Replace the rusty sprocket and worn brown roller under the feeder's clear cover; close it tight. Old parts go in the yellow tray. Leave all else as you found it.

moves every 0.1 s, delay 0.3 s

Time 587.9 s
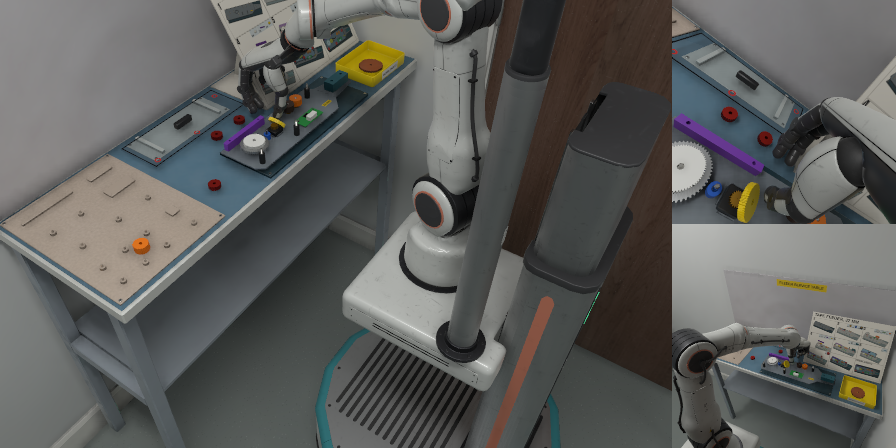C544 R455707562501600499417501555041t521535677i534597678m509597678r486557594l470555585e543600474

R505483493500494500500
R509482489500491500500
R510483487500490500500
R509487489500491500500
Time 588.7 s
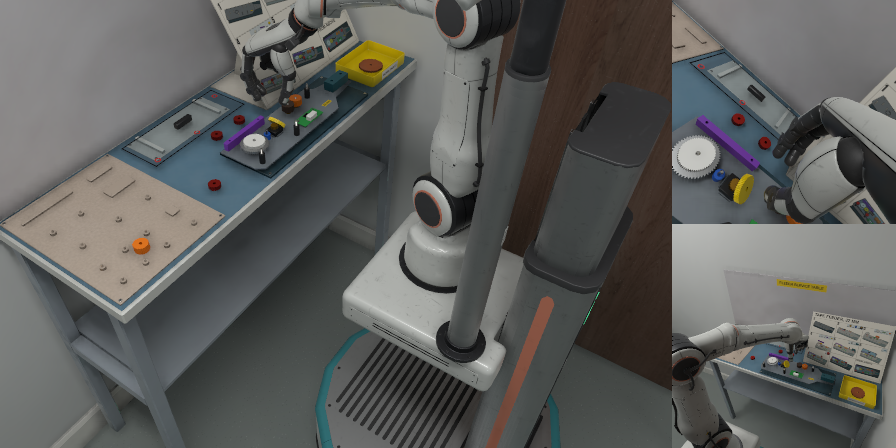C544 R460695557500600501409500542041t521535677i534597678m509597678r486557594l470555585e548599467

hold
hold
R502501496503503501500
R504501491507506503500
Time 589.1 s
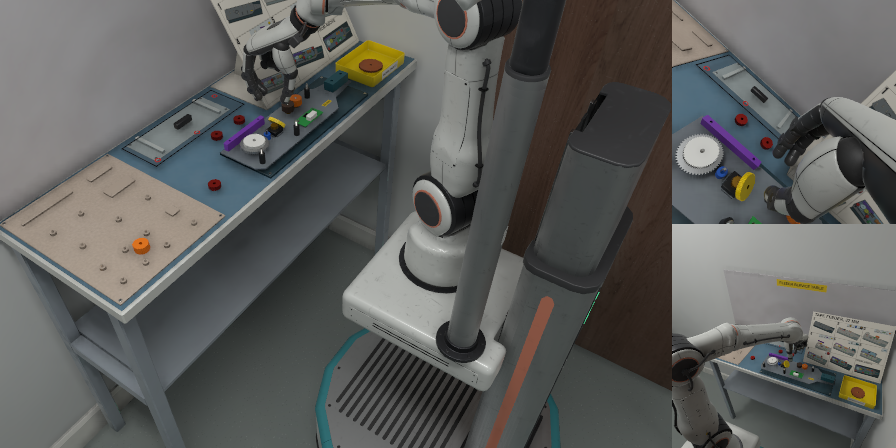C544 R460694557500600500409500541041t521535677i534597678m509597678r486557594l470555585e548599467

R505501487509508504500
R505502487510509504500
R504503488510509504500
R504502488510509503500
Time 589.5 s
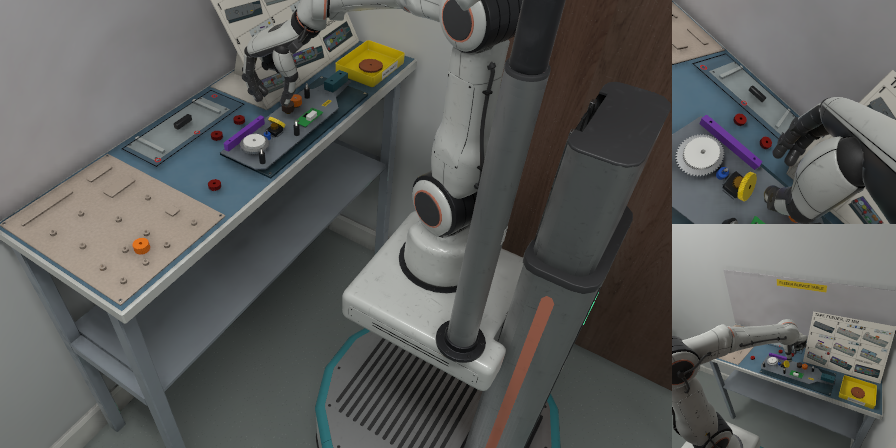C544 R461694555498600504410497544041t521535677i534597678m509597678r486557594l470555585e551599463

R504502490509508502500
R502501492507506502500
R502502493505505501500
R502503495504504501500
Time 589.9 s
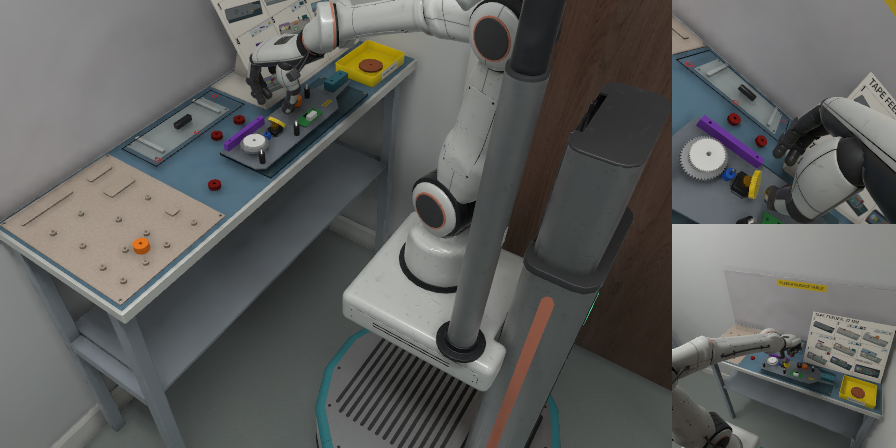C544 R463696551494598519418484555041t521535677i534597678m509597678r486557594l470555585e561600453

R500505496503503501500
R500509497
R500512498501501500500
hold
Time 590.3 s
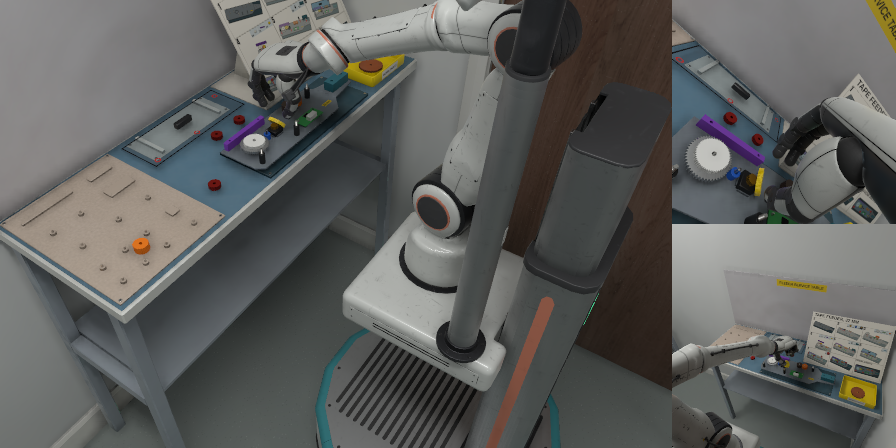C544 R464696549494596529423477560041t521535677i534597678m509597678r486557594l470555585e566602450

R500502500
hold
hold
hold
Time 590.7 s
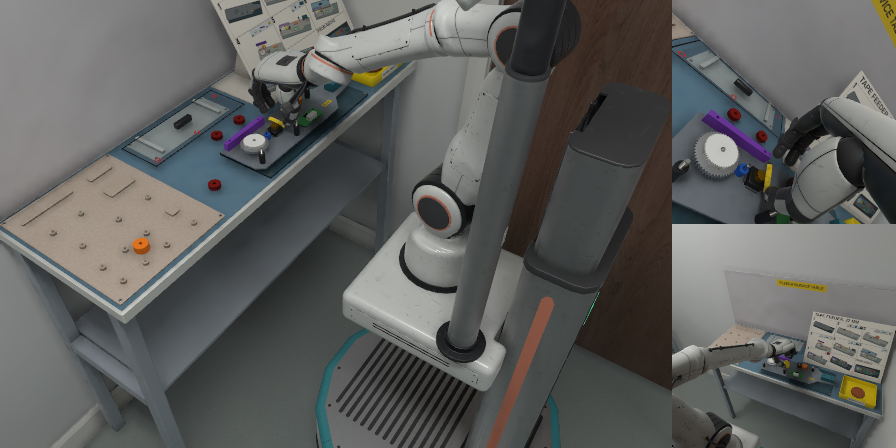C544 R463700548494595531424475561041t521535677i534597678m509597678r486557594l470555585e566601451

hold
R500500501
hold
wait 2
R500502500
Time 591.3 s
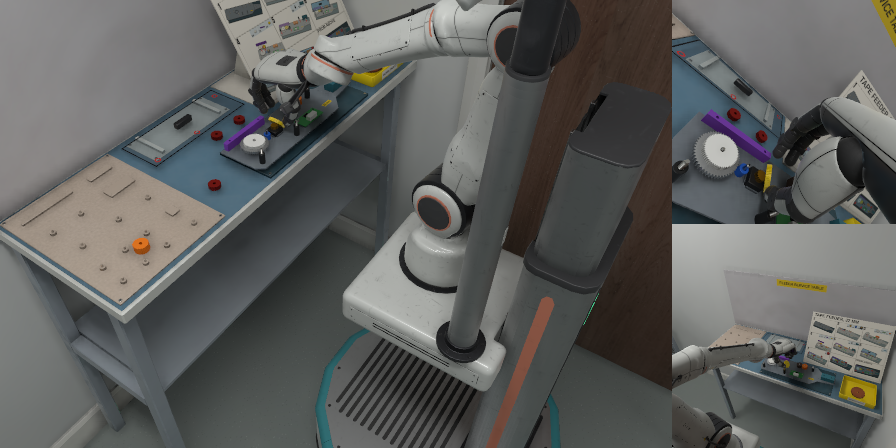C544 R463700548494595531424475561041t521535677i534597678m509597678r486557594l470555585e566601451

R501504501500499500500
R501506501
R500506500
R500507500
R501506500
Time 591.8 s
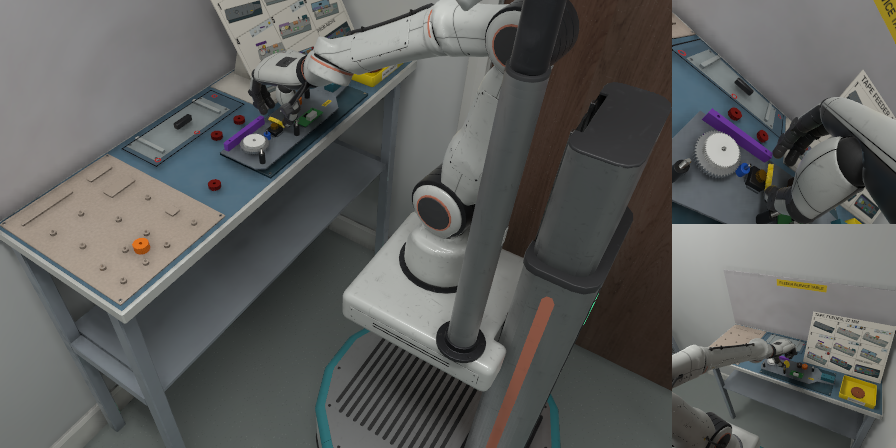C544 R463701548494595531424475560041t521535677i534597678m509597678r486557594l470555585e565601451

hold
R500500500500499500500
hold
hold
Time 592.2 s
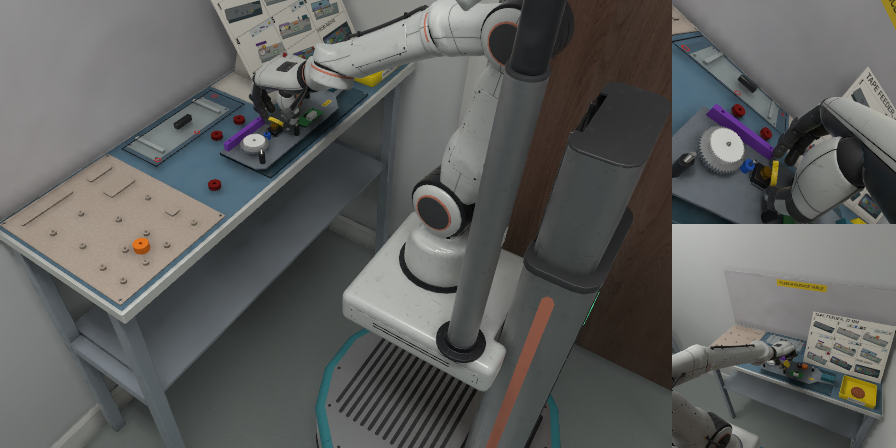C544 R463704548494595531424475560040t521535677i534597678m509597678r486557594l470555585e564601452

Rt500503500i500496500m500497500
Rt500508500i500493500m500492500
Rt500511500m500490500
Rt500505500i500493500m500495500
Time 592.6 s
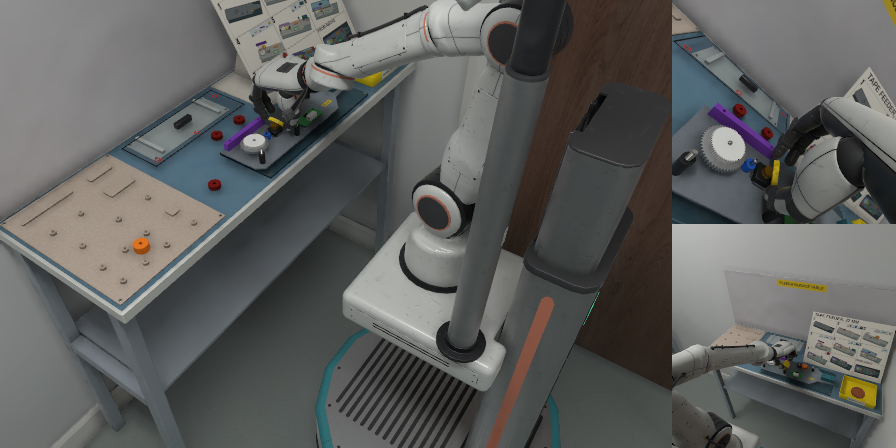C544 R463704548493595531423475559040t521536677i534597678m509597678r486557594l470555585e563601452

Rt500500499i499497499m500500499
Rt501505498i499494498m500499499r499501498l500500499
Rt502513496i498493497m500496498r500500496l501500496
Rt502518496i499492498m499494498r500500496
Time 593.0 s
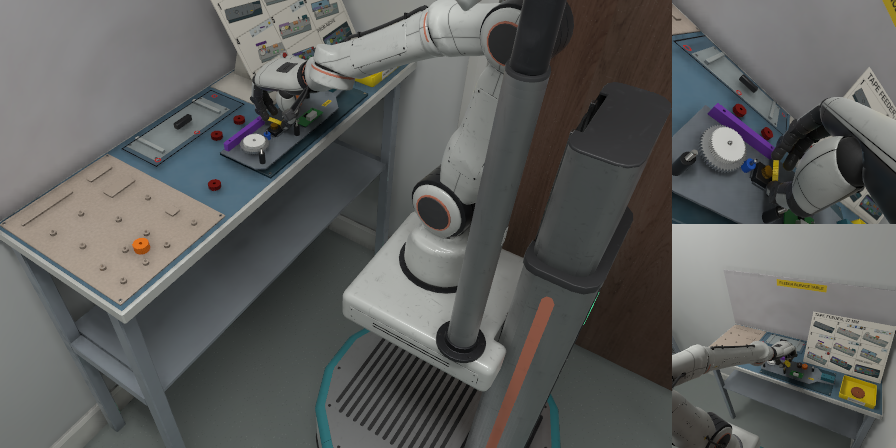C544 R463704548493595531423475559026t521543677i534592679m509588678r486557594l470555585e563601452

Rt502516496i499491498r500500496l501501496
Rt503513497i498489497m500497499r500500496l501501496
R500498501t502508498m500498500r500500496
R500496501r500501496l500501497
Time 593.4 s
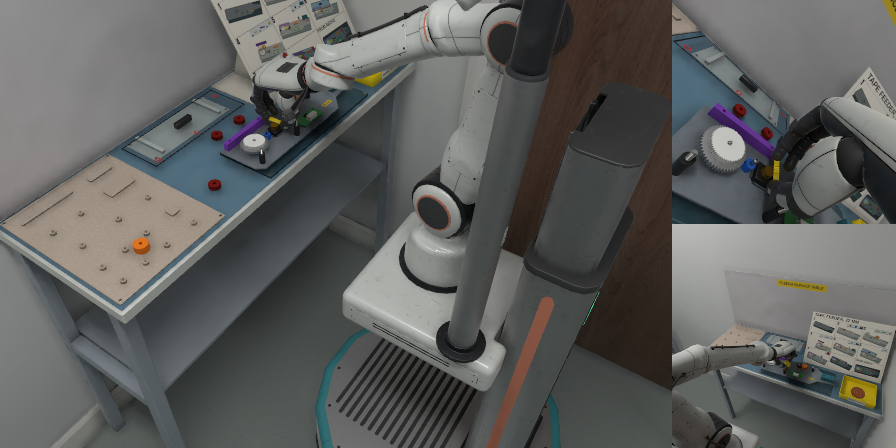C544 R463704548493595531423475559022t520545676i534591678m509585676r486557591l470555582e563601452

R500495501t501507498m500499500r500501496l500501497
R499495501r499501496l500501497
R499496501t501500500i501502501m500502501r499501496l500501497
Rt500494502i501504502m500504502r499502498
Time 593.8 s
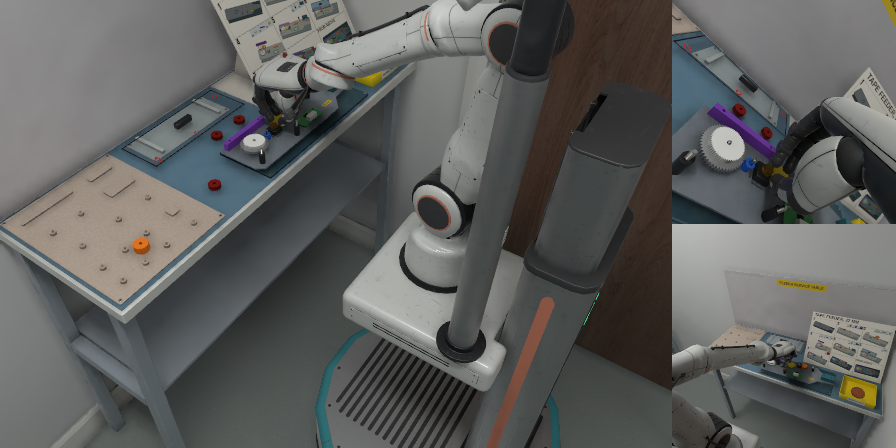C544 R464704548494595531423476559007t522553674i532580675m508582675r486557586l470557577e564601452

Rt500490503i502506502r500499508l501498507
Rt499491503i501504502m500503502
Rt500496502r500499507l500498506
Rr500500503l500500502
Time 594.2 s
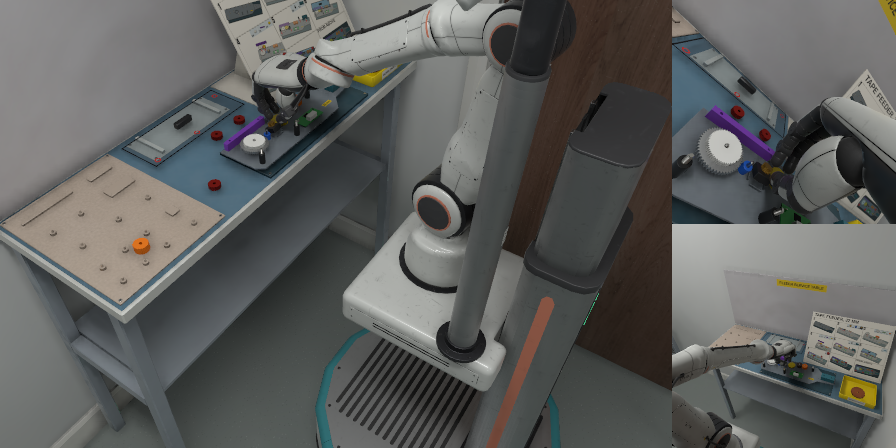C544 R463703548494595531423476559008t522554674i533582676m508584676r486558581l469558574e564601452

R500496500t500501500r500500503l500500503
R500491500r500500503
R501490501499499499500r500500503
R501491502498498499500
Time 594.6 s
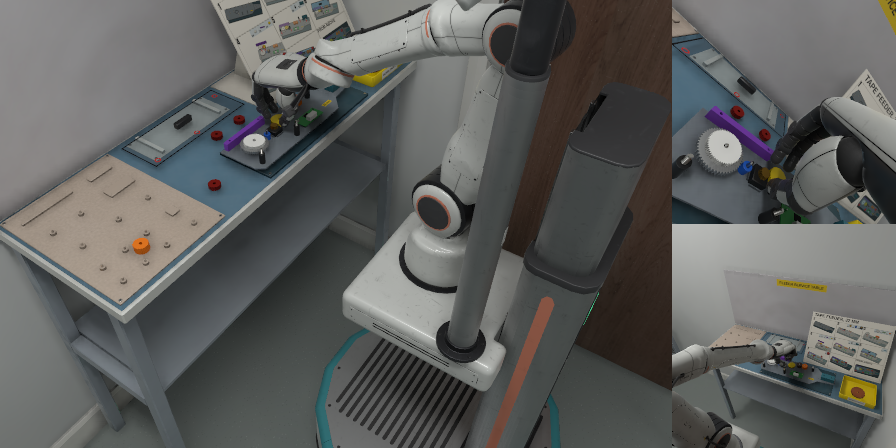C544 R463703549494595531423475559019t521546677i534586678m509587678r486557590l469556581e564601452

R500493503497497499500
R500496503497497499500
R500497503497496499500
R500497503496495499500
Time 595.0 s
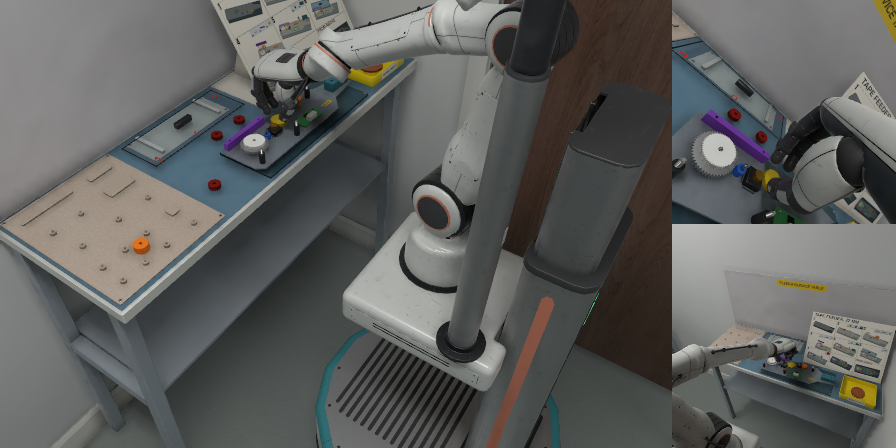C544 R463699549494595529422477559018t521547677i534586678m509587678r486557594l470556584e565601451

R499496504495494499500
R499496507493492498500
R499495509491489497500
R498494509490488496500
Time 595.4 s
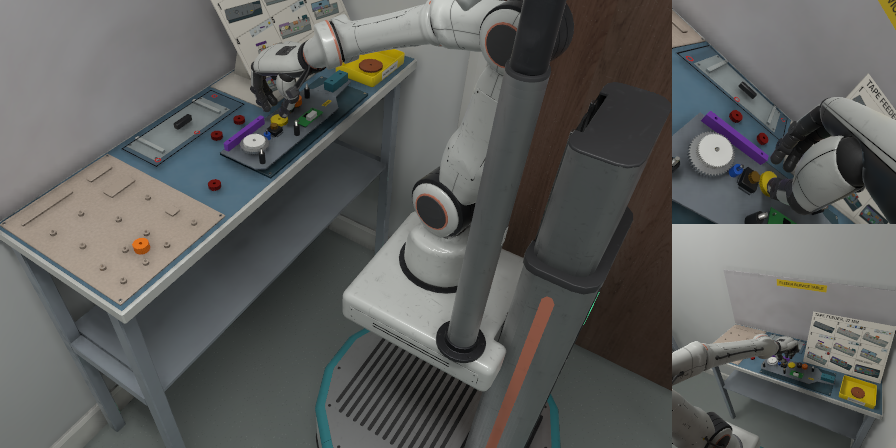C544 R463698549494597524418482555018t521547677i534586678m509587678r486557594l470556584e563601451

R498493509490488496500
R499495509491490496500
R500496508493491496500
R500498504496494498500
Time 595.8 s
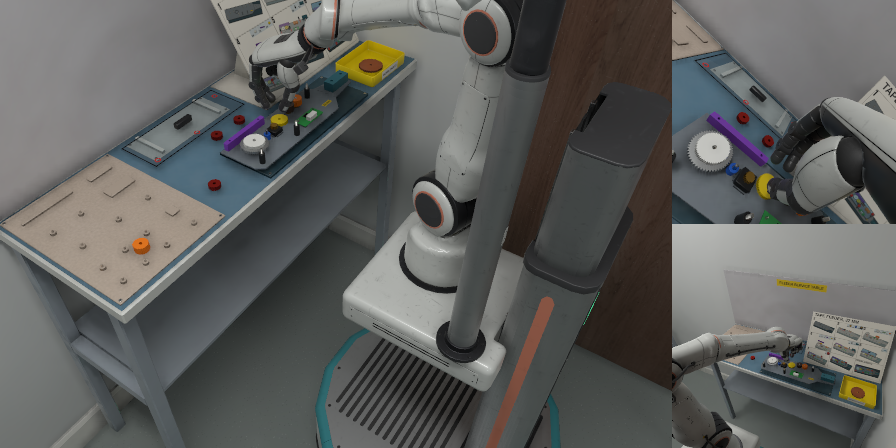C544 R462696552496599511410492544018t521547677i534586678m509587678r486557594l470556584e555599458

hold
hold
R501499500
hold
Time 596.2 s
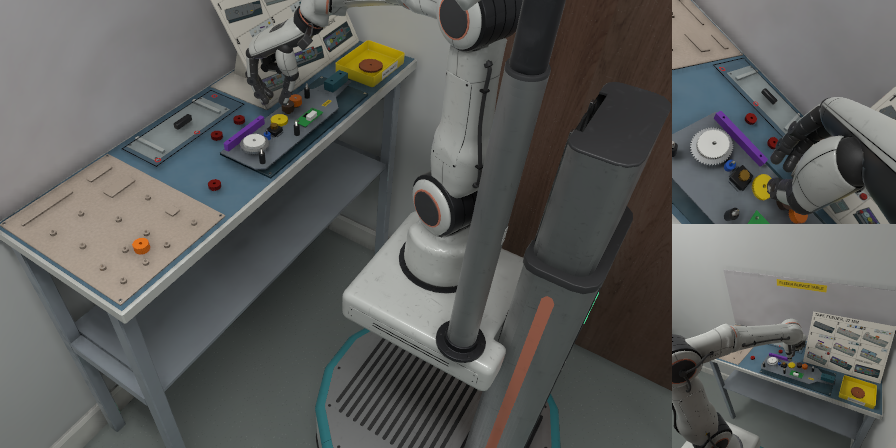C544 R462694554500600500405500532018t521547677i534586678m509587678r486557594l470556584e549599466

hold
Rt500499500i500502500m500499500
Rt500489502i500514503m500491493
Rt499468504i498531504m499476471
Rt500455502i495548501m499474445
Rt501454497i493544496m501489442
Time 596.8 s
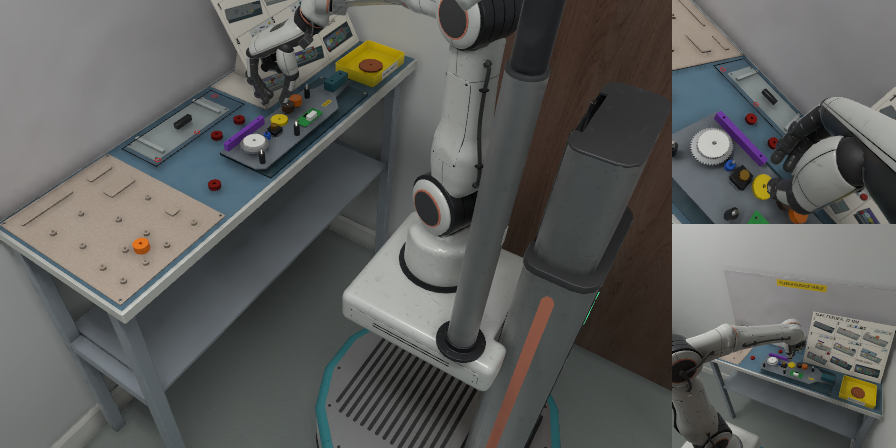C544 R462694554500600500405500532019t521546677i534586678m509586678r486557594l470556584e549599466

Rt501467494i493531494m501498463
Rt500481495i492514495m501500485
Rm500500493
Rm500501495
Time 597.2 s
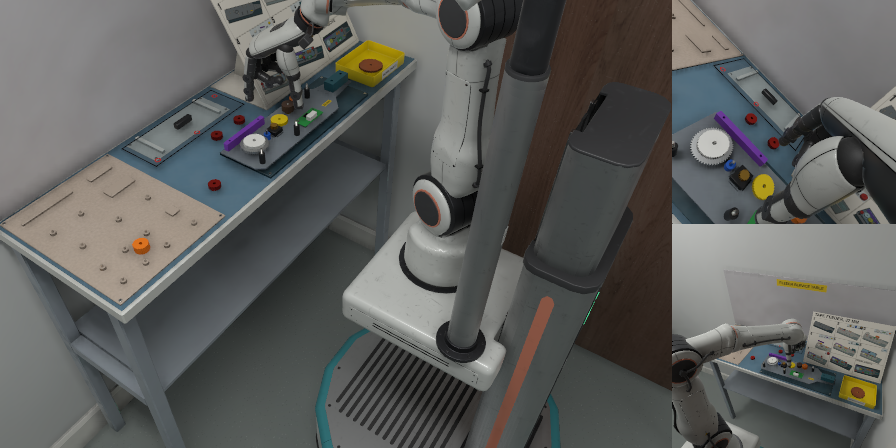C544 R462694554500600500405500532073t521503680i529634681m508559624r486557594l470556584e549599466

hold
R501500500500501500500t500511502i500488502
R501501501500503499500t500517502i500483502
R502502502500505499500t500517501i500482501
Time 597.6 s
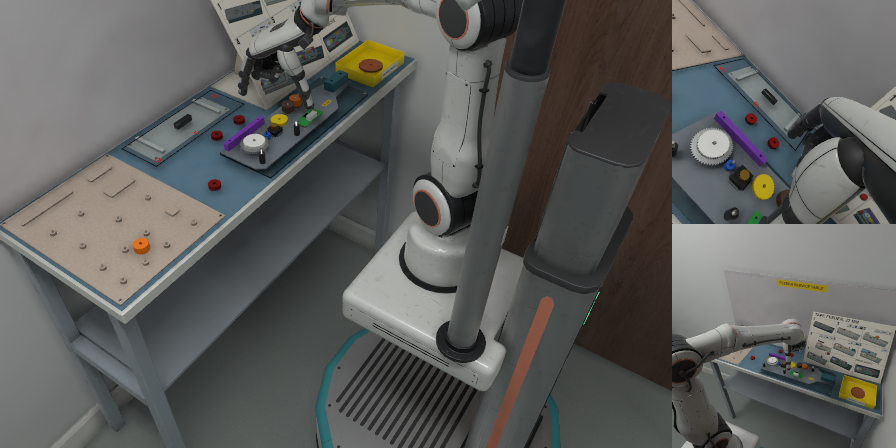C544 R462694554500600500405500532099t521484675i521648676m508562607r486557594l470556584e549599466

R502502502500505500500t500512500i500487500
R502502502500505500500t500511500i500487500
R502502502500506500500t500513500i500486500
R502503502500506500500t500513500i500487496
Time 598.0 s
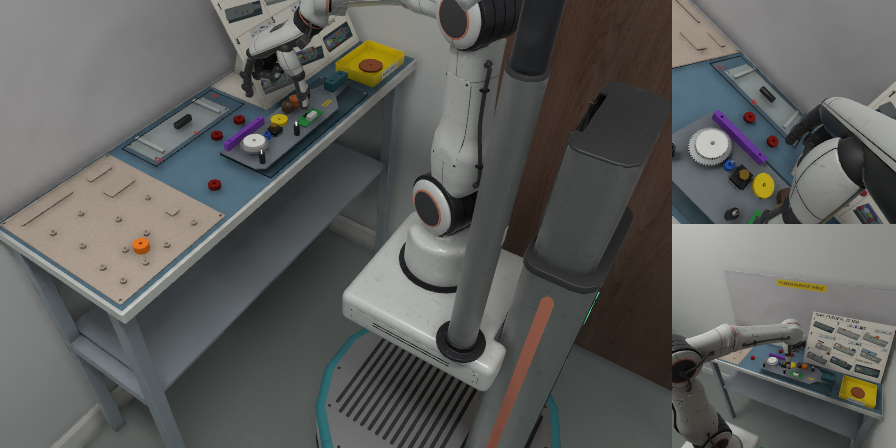C544 R462695555501600500407501536076t521500677i521631678m508562606r486557594l470556584e549599466

R502502502500505500500t500510499i500487488
R502501502500504500500t500508495i501488480
Rt500509488i502489483
Rt501509483i501497491
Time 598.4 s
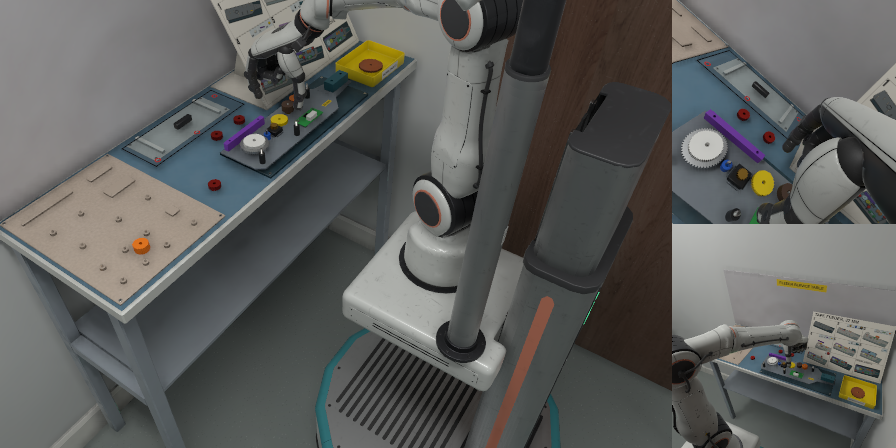C544 R463696556501600499410501544052t521514677i522614677m508562606r486557594l470556584e550599465

Rt500504490i501497498
Rt501505489
Rt501505494
hold
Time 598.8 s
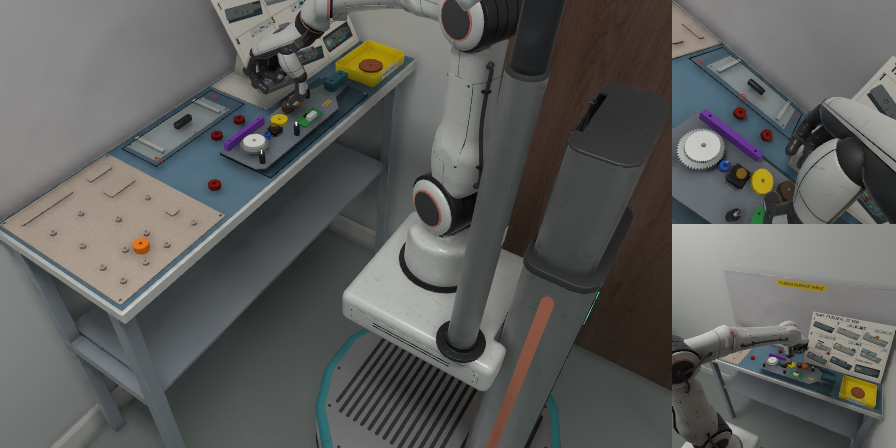C544 R463696556501600499412501547033t522527666i523600657m508562606r486557594l470556584e550599465

Rt501503498
Rt500500502i500497499m500500499r500500499
R501502500t500505500i501492497m500500496r500501496l501500497
R501510500t500502499i500499499m501500500r500501500l500500501
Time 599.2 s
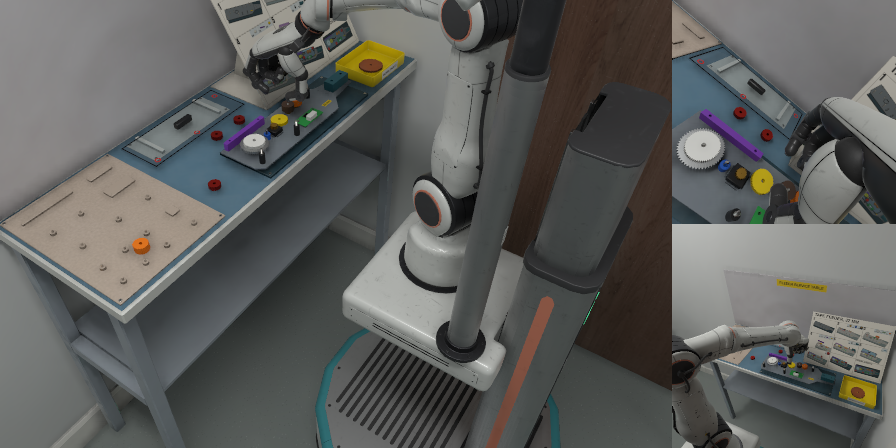C544 R463696556501600499412501547026t523533655i524599657m508562606r486557594l470556584e550599465

R500518499t500501499i499503501m500500501r500500501
R500521499i499505502
R501518500501500500500t500499500
R501510500
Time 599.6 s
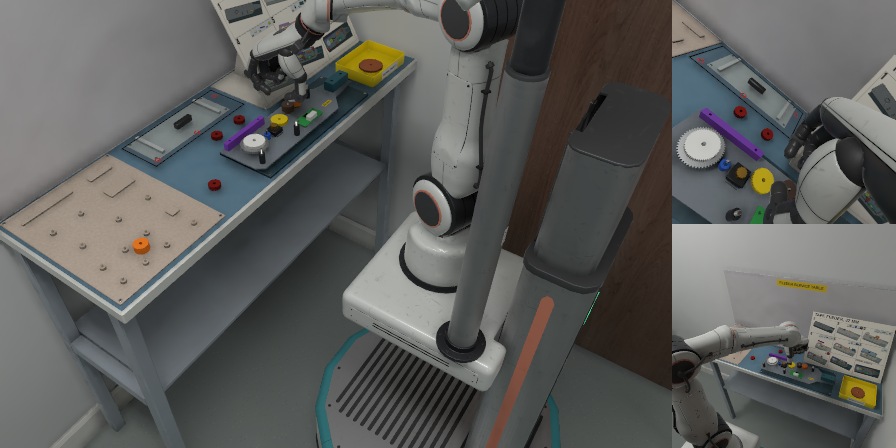C544 R463698556501600499412501547020t523536655i524594655m509562603r486557592l470556583e549599466

hold
hold
hold
R501508500
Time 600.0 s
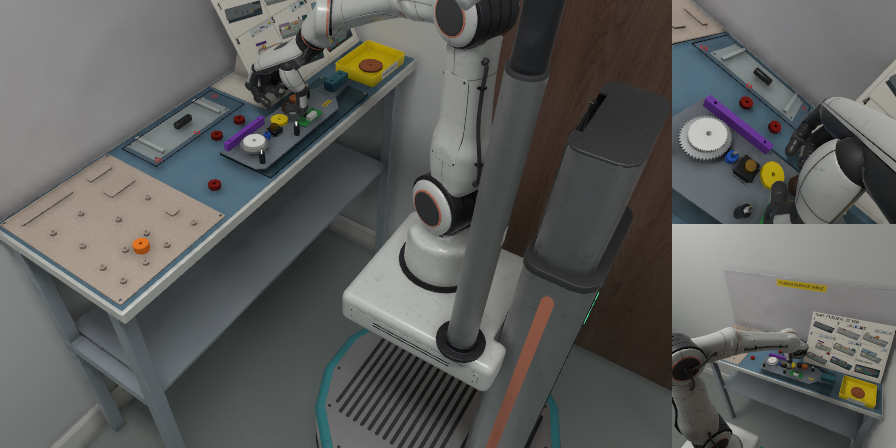C544 R463706556501600500412501547024t523535655i524598657m509562605r486557594l469556585e548599468

R501516500
R500517499
R500512499
R501507500
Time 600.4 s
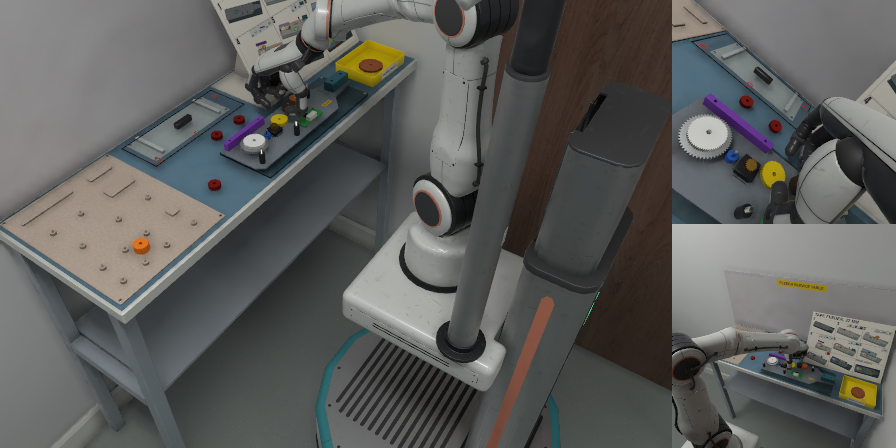C544 R463708556501600500412501547024t523535655i524598657m509562605r486557594l469556585e548599468

R501505500
R501504500
R500503499
hold
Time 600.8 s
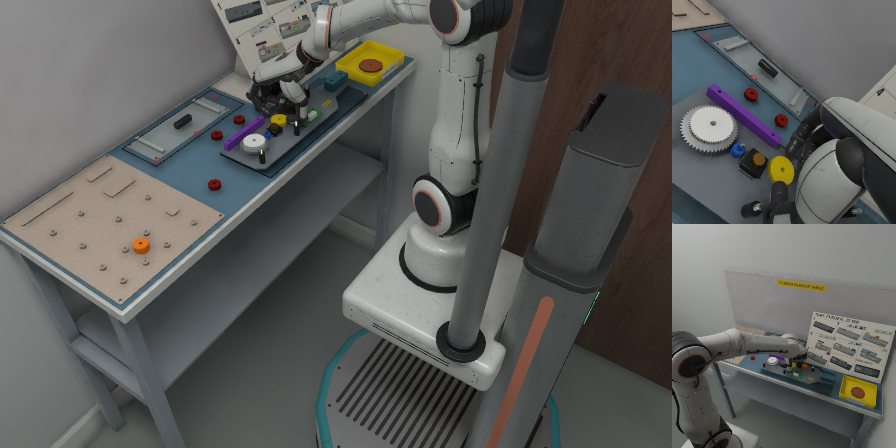C544 R463713556501600500411501547024t523535655i524598657m509562605r486557594l469556585e546599470

R501502500
Rt500499500
hold
Rt500504500i500498500
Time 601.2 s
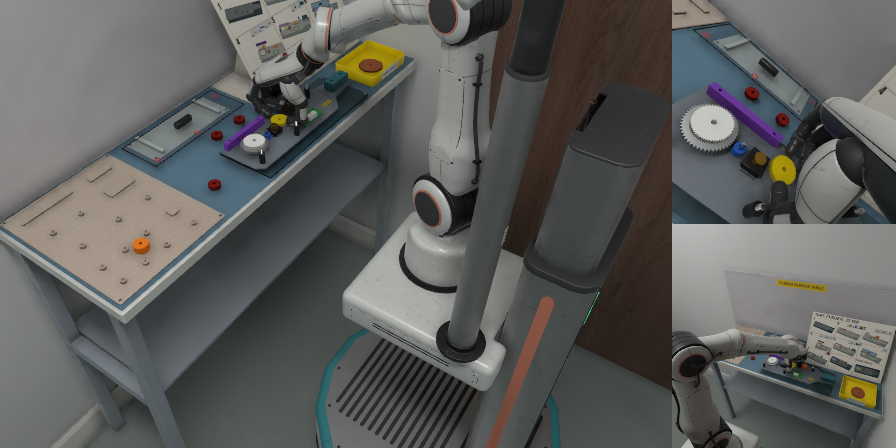C544 R463714556501600500412501547023t523535655i524598656m509562605r486557594l469556585e546600471

Rt501506500i501495500
hold
R501501499t500503500
Rt500499500i500499500l501500499
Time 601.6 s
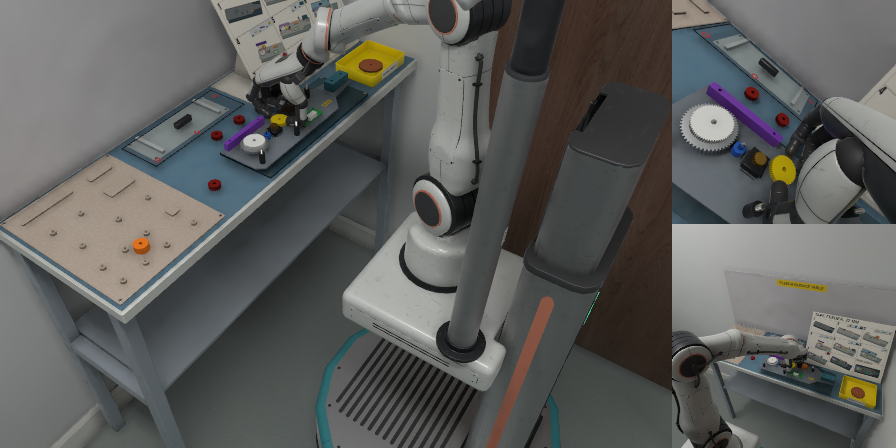C544 R463714556501600500412501547022t524537654i524597656m509562605r486557594l469556585e546600471

Rt500502499i500497499m500500497r500501497l501500497
Rt500504498i500495498m500500495r500500496l501501496
Rt500505498r500500496
Rt500506498i501494498m500500495r500500496l501501496
Rt500503500i500497500m500500496r500500496
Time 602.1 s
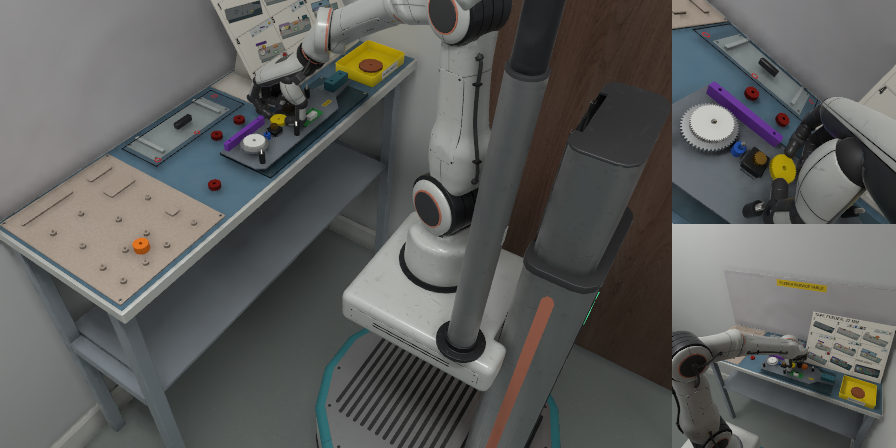C544 R463714556501600500412501547018t524539654i524595656m509562604r486557592l470556583e546600471

Rt500502500m501500496r500500496l500500497
R500499500m500501496r499501497l500501497
R500499500
R500498500m500500499r499502499l500500499
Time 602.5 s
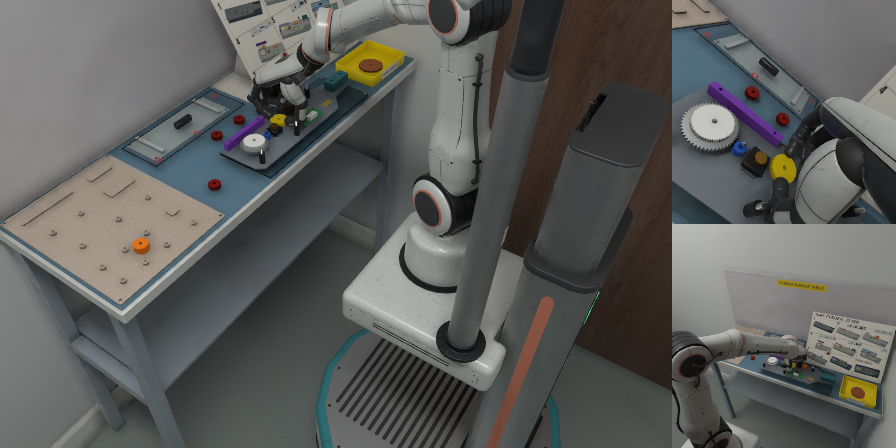C544 R463714556501600500412501547017t524540654i524594655m509562598r486557587l470557579e546600471

R501496500t501504499m500500501r500501500l500499501
R501494500
R501494500
R500493500t500504499i500496499l501500500
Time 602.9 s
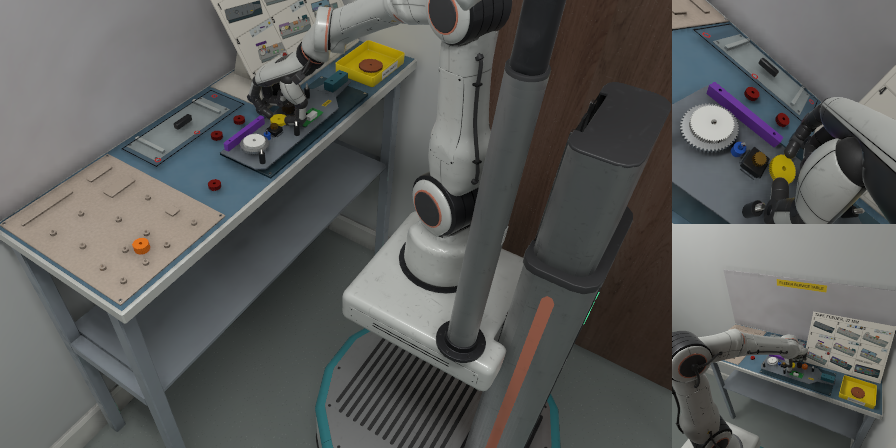C544 R463713556501600500411501547018t524539654i524594656m509563595r486558585l469558576e546600471

R500491500t500504499i501495499m500500499r500501498l501501499
R500489500t500505498i501495498m500500497l501501498
R501489499t501507498i501494498m500500496r500501497l500501497
R500490499m500501496r500501497l500501497
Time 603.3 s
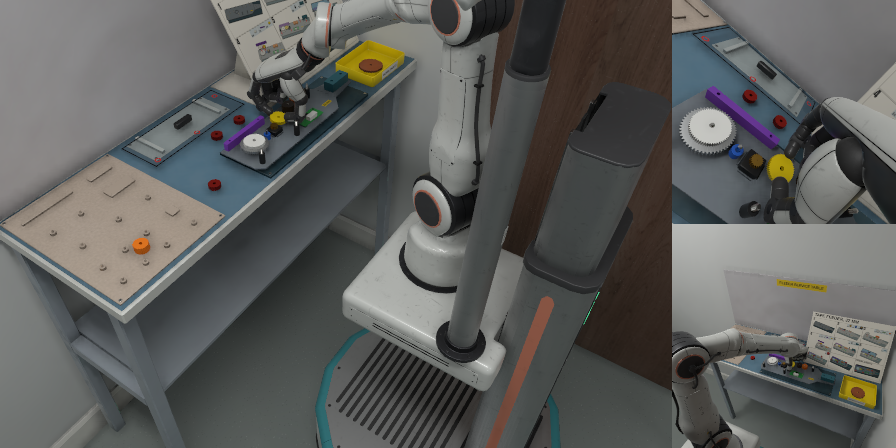C544 R463711556501600500412501547017t524540655i524593656m509563595r486559585l469557577e547599470

R500491500r499501497
Rm500501498l500501498
hold
Rr500501499
